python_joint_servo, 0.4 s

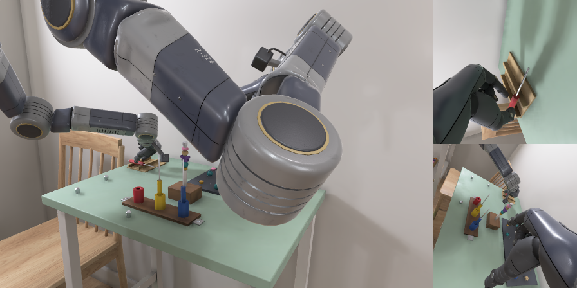R joints 93 62 -72 105 107 -90 -59, 359 -301 243, 6 16 -99, 34 92 17, 72, tips 15 -12 123, 15 106 124, 6 44 74, -10 40 67, -21 39 59. L joints 15 43 -71 61 -16 -81 36, 596 209 38, 0 71 -70, -100 0 0, 10, tips 15 -29 123, 16 -64 124, 6 -43 74, -10 -40 66, -21 -39 59. Torso joints 633. Base. Camera -215 -558 391, 84 47 -26, 49 -87 2
right.servo_j([1.629, 1.076, -1.258, 1.829, 1.873, -1.575, -1.030])
right.gripper.move(0.072)
right.move_thumb(0.015, -0.012, 0.123)
right.move_index(0.015, 0.106, 0.124)
right.move_middle(0.006, 0.044, 0.074)
right.move_ring(-0.010, 0.040, 0.067)
right.move_little(-0.021, 0.039, 0.059)
left.servo_j([0.269, 0.743, -1.234, 1.068, -0.284, -1.407, 0.620])
left.gripper.move(0.010)
left.move_thumb(0.015, -0.029, 0.123)
left.move_index(0.016, -0.064, 0.124)
left.move_middle(0.006, -0.043, 0.074)
left.move_ring(-0.010, -0.040, 0.066)
left.move_little(-0.021, -0.039, 0.059)
torso.move(0.633)
base.move(0.000, 0.000, 0.000)

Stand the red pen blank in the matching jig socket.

right.move_middle(0.006, 0.043, 0.075)
right.move_little(-0.021, 0.039, 0.060)
left.servo_j([0.257, 0.733, -1.235, 1.034, -0.294, -1.380, 0.645])
left.gripper.move(0.006)
left.move_thumb(0.015, -0.030, 0.124)
left.move_index(0.015, -0.063, 0.125)
left.move_middle(0.006, -0.044, 0.074)
left.move_ring(-0.010, -0.040, 0.067)
